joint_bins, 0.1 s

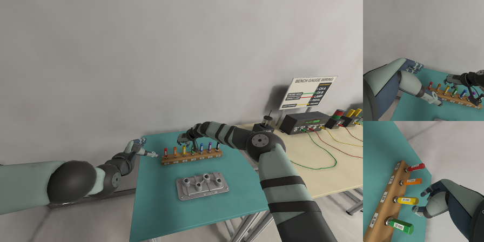R joints 111 20 46 64 20 -19 -92, 691 -135 124, 30 -18 -94, 50 87 0, 18, tips 12 18 104, 13 61 105, 5 37 62, -9 34 55. L joints 142 33 61 133 49 35 58, 503 39 313, 46 -74 -49, -86 -50 -5, 81, tips 13 10 103, 18 -89 104, 3 -89 105, -11 -90 102. Torso joints 736. Base. Camera 143 -16 642, 84 -16 -52, -18 -98 0

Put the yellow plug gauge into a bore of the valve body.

127 128 128 128 127 129 128 38 128 128 128 128 128 128 128 128 128 128 128 128 128 128 128 128 128 128 128 255 128 128 128 128 128 128 128 128 128 128 128 128 128 128 128 128
